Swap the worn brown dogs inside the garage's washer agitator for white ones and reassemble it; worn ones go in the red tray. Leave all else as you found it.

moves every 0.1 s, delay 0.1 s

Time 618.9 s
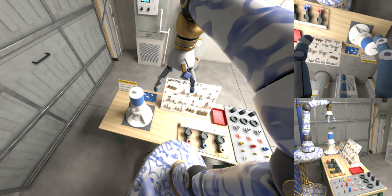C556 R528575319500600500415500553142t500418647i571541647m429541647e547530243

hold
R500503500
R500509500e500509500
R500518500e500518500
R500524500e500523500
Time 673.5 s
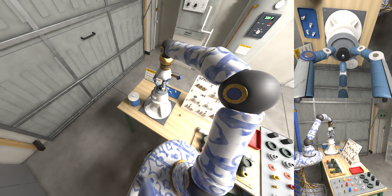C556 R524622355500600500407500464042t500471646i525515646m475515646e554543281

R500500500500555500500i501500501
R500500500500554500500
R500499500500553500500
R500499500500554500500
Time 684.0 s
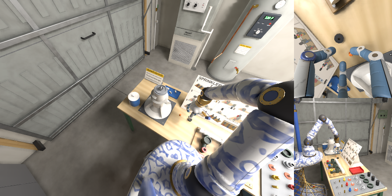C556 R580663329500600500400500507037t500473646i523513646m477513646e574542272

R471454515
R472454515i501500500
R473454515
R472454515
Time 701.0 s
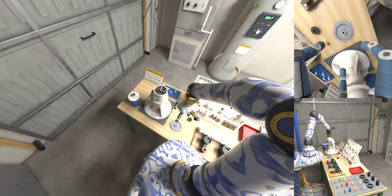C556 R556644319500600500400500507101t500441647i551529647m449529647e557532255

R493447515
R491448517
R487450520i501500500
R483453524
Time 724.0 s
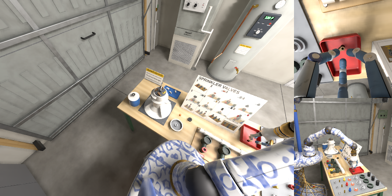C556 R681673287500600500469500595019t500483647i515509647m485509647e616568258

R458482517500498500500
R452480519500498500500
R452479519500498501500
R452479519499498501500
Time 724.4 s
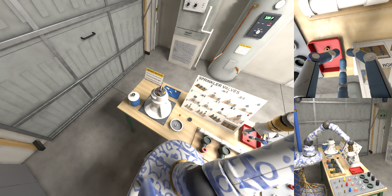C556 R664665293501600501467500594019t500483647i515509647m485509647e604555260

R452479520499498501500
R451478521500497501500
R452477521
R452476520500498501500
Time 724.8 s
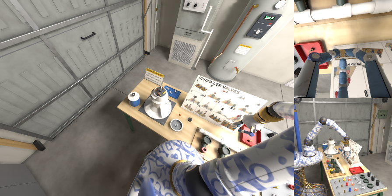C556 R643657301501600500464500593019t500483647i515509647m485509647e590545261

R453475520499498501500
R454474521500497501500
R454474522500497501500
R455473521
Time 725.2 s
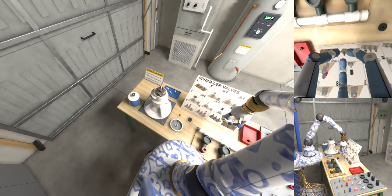C556 R624646309501600500461500592019t500483647i515509647m485509647e577538259

R456472521500498501500
R457470522500498501500
R458469523500498501500
R459468523500498500500
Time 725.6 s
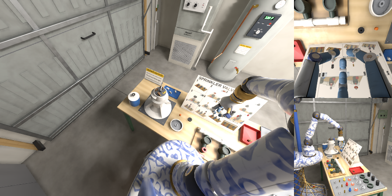C556 R608636317501600500458500591019t500483647i515509647m485509647e570535257

R460468524500498500500
R460469525500498501500
R460471526500497501500
R458474527
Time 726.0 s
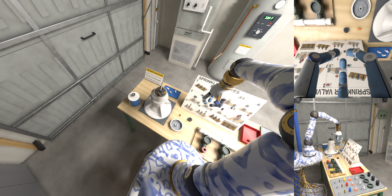C556 R589622328501600500456500590019t500483647i515509647m485509647e562533256

R456478528500498501500
R455484528500498501500
R454488528500498501500
R451492528500498500500
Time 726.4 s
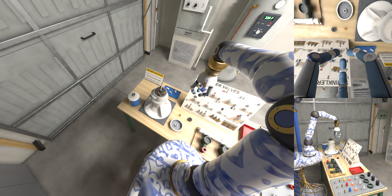C556 R573614338500600500453500588019t500483647i515509647m485509647e560534260

R451496527500497500500
R450499526
R450501525501498501500
R450504525501498501500
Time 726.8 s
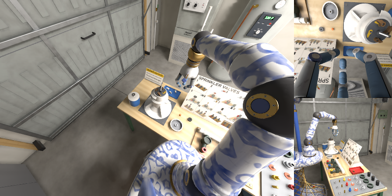C556 R550611350501600499450501587019t500483647i515509647m485509647e557539272

R451506524501498501500
R458507520501498501500
R467508514
R481507508501499500500
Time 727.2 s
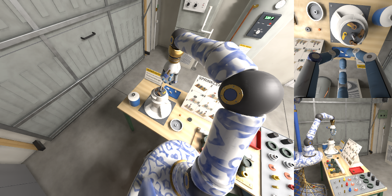C556 R531614359500600500447500585019t500483647i515509647m485509647e552544282

hold
R499500501
hold
hold
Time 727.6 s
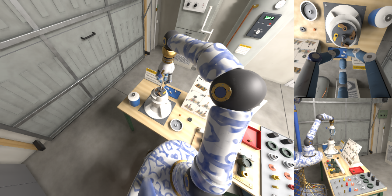C556 R527615361500600500447500585019t500483647i515509647m485509647e551545283

R500505500
R500512500500499500500
R500518500
R500522500
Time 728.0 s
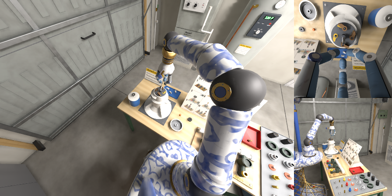C556 R527619361500600500446500584019t500483647i515509647m485509647e552545284

R500523500
R500523500
R500520500
R500516500
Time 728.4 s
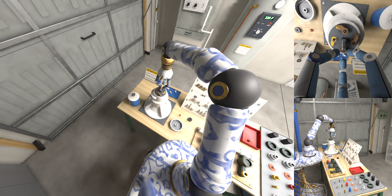C556 R527628361500600500446500584019t500483647i515509647m485509647e552547286

R500510499
hold
hold
Rt500501500i499499500
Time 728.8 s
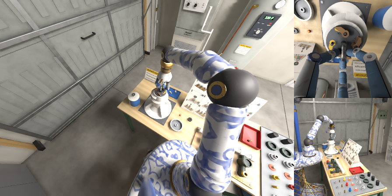C556 R527632361500600500446500584019t500483647i515509647m485509647e552547286

Rt500505500i495497500m504498500
R500500500
Rt500505500i495497500m504498500
Rt500501500i500500499m505497500
Rt500503499i496498498m503498499
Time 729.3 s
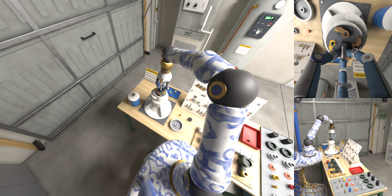C556 R527632361500600500446500584011t500487647i512507648m488507647e552547286

Rt500506497i492496496m507496496
Rt500505497i493497497m503498497
Rt500504498i494498498
Ri495498498
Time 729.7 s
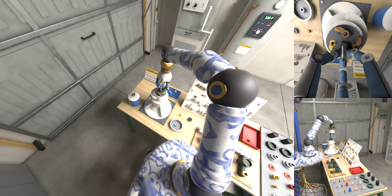C556 R527632361500600500446500584010t500487647i512506647m489507647e552547286

Rm504497498
hold
R501493500
R501482500
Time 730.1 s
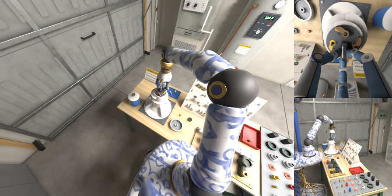C556 R527631361500600500446500584010t500487647i512506647m488507646e552547286

R500471500
R500466500
R501468500
R504474499499499500500
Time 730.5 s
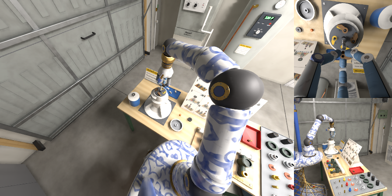C556 R527621361500600501446500584010t500487647i511507647m488507646e552545284

R514482494499498500500t500505498i495496497
R527488488500497500500t500504498i496497498
R540492482500496500500
R549495478500496500500
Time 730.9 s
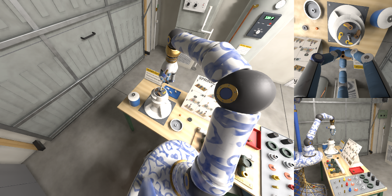C556 R535613358500600501443500582010t500488647i512507647m488507646e555541278

R554497476499495500500
R554499476500495500500
R554501476499495500500t500505498i495496497
R554503475499495499500t500504498i495497498
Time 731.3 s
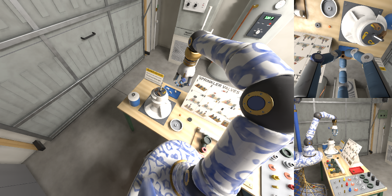C556 R557612348499600501438499578010t500487647i512507647m488507646e560536267

R553505475500495499500i496497498
R552507474500495499500i495497498m504497498
R552509474499495500500i496497498
R551512474499495500500i495497497
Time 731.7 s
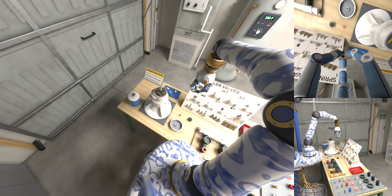C556 R576614339500600501433499574010t500488646i512507647m488507646e562535261

R551515475500495499500t500505498i494496497m505496497
R550517474500495499500m506496497
R548520474500496499500i495496497m505496497
R547524474499496499500i494496497
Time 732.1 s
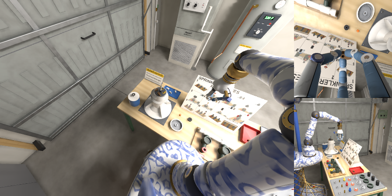C556 R600621327499600501427499569010t500487647i511506647m488506646e568535257

R545526475499495499500i495496498
R545528476500495500500i494496497
R545529476500495500500
R545529476500495499500
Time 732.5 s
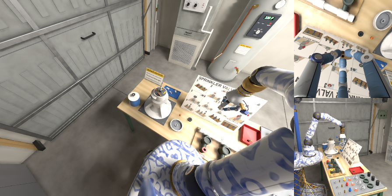C556 R619632317499600500423499564010t500487647i511506647m488506646e577537258

R546528477500495499500
R547526479500495499500
R549524479500495499500
R551523479500495499500
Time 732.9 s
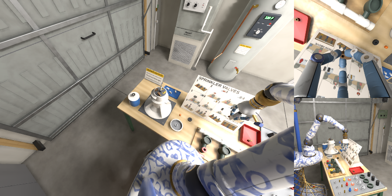C556 R638644308499600500418500558010t500487647i511506647m488506646e589543259

R551522480501496499500
R551521481501496499500
R550521482500495499500
R551522482500495499500
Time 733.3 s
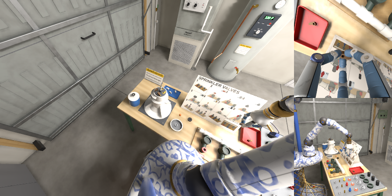C556 R660653300500600500415500552010t500487647i511506647m488506646e603554258

R550527483500495500500
R546531484500495499500
R536533488500496499500
R522533493501497499500
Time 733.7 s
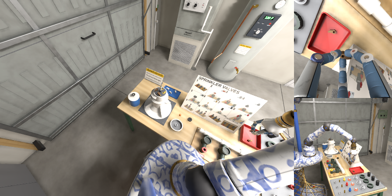C556 R679664293499600500411499545010t500487647i511506647m488506646e617569258

R511524497501498499500
R504511500
Ri496496497m504498498
Rt500504498i497497498m503498499
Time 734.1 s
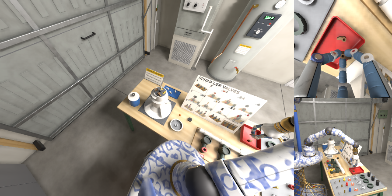C556 R684673292499600500410499543010t500487647i511506647m488506646e620574257

hold
R500505500
R500514500
R500522500
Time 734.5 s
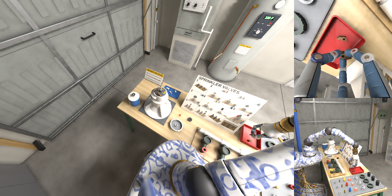C556 R684673292500600500410500543010t500487647i512506647m488507647e620574258

R499525500
R499523500
R500518500
R500511500t500502499i498499499m502499499
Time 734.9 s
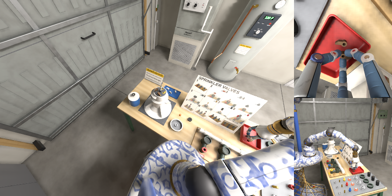C556 R684684292500600500410500543010t500487647i512506647m488507647e623580259

Rt500499500i501500500m499500500
Rm499501500
Rt500498500i502501500m498501500
Rt500498500i502501500m498501500
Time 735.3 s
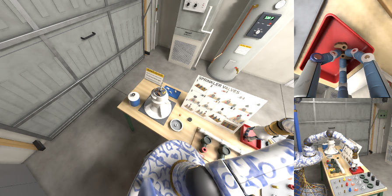C556 R684685292500600500410500543013t500486647i513507647m487507647e623580259

Rt500497500i503502500m497501500
Rm498501500
Ri501501500
hold
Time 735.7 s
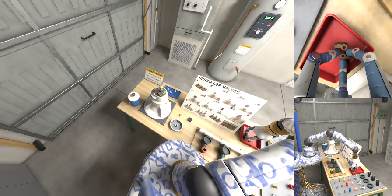C556 R684685292500600500410500543018t500483647i516508647m485508647e623580259

hold
R500489500
R500476500
R500465499500499500500
R498459500500497500500
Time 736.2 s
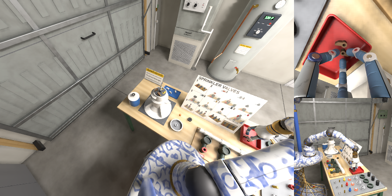C556 R684681292500600500410500543019t500483647i516508647m485509647e622578258

R488455503500495500500
R476454506499493500500
R464460508499492500500
R456467510500491501500
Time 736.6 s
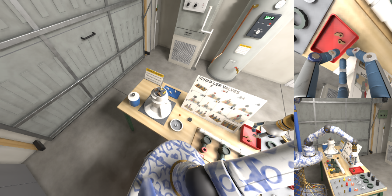C556 R677661293501600500407501536019t500483647i516508647m485509647e612561256

R450474512500491501500
R449478513500491501500
R447479515500491501500
R448479516499491501500
